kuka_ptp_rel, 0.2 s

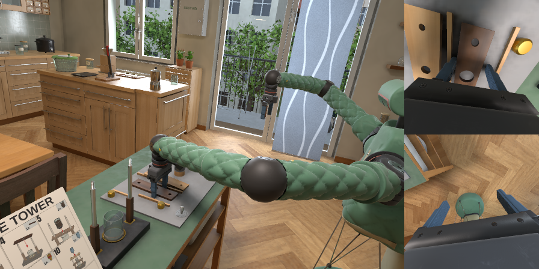R joints 115 49 -94 115 -69 97 -113, 658 -185 261, 0 0 -100, 0 -100 0, 110. L joints 109 56 -118 84 102 -79 28, 856 509 22, -1 -1 -100, -8 100 -1, 66. Torso joints 452. Base. Camera 245 1307 660, 45 -82 -35, -86 -51 10

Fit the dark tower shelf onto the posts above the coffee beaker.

L: PTP_REL {A1 -0.09, A2 -0.04, A3 0.04, A4 -0.18, A5 0.18, A6 -0.14, A7 -0.20}
L: GRIP(43.5)
